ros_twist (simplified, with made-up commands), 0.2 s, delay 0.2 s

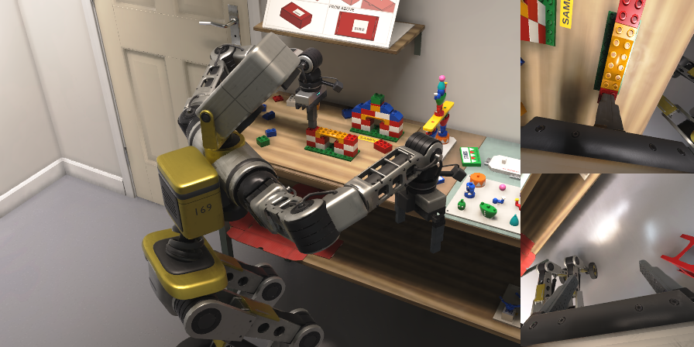R 290 -448 159, 0 0 -100, 0 -100 0, 110. L 406 201 88, 1 0 -100, -86 -51 -1, 0. Base. Camera -455 -1324 1074, 34 76 -55, 89 -45 -8

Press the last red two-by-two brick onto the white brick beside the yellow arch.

right_twist: {linear: {x: 0.000, y: 0.000, z: 0.000}, angular: {x: 0.00, y: 0.00, z: 0.00}}
right_gripper: {position: 0.110}
left_twist: {linear: {x: 0.001, y: -0.002, z: 0.060}, angular: {x: 0.01, y: 0.01, z: 0.00}}
left_gripper: {position: 0.001}
cmd_vel: {linear: {x: 0.000, y: 0.000}, angular: {z: 0.00}}
